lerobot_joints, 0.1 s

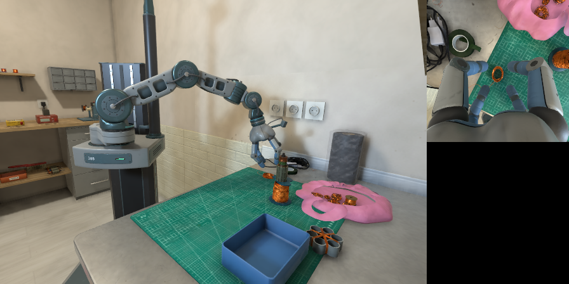R joints -38 -69 58 58 16 46 155, 83 685 81, 9 33 -94, 50 -83 -24, 62, tips 0 -40 158, 40 0 157, 0 40 157, -40 0 157. Torso joints 538. Camera 920 447 356, -97 0 -23, -1 100 2
{"j1.pos": -38.5, "j2.pos": -68.6, "j3.pos": 58.0, "j4.pos": 57.9, "j5.pos": 15.7, "j6.pos": 46.1, "j7.pos": 155.0, "grip.pos": 38, "thumb_x.pos": 0.0, "thumb_y.pos": -40.2, "thumb_z.pos": 157.8, "index_x.pos": 39.9, "index_y.pos": 0.0, "index_z.pos": 157.3, "middle_x.pos": 0.0, "middle_y.pos": 40.4, "middle_z.pos": 157.4, "ring_x.pos": -40.0, "ring_y.pos": 0.0, "ring_z.pos": 157.3, "t1.pos": 538.0}

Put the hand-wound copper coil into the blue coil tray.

{"j1.pos": -39.4, "j2.pos": -67.1, "j3.pos": 59.5, "j4.pos": 56.8, "j5.pos": 15.3, "j6.pos": 45.6, "j7.pos": 154.8, "grip.pos": 38, "thumb_x.pos": 0.0, "thumb_y.pos": -40.3, "thumb_z.pos": 157.8, "index_x.pos": 40.3, "index_y.pos": 0.0, "index_z.pos": 157.4, "middle_x.pos": 0.0, "middle_y.pos": 40.7, "middle_z.pos": 157.6, "ring_x.pos": -40.4, "ring_y.pos": 0.0, "ring_z.pos": 157.4, "t1.pos": 537.9}
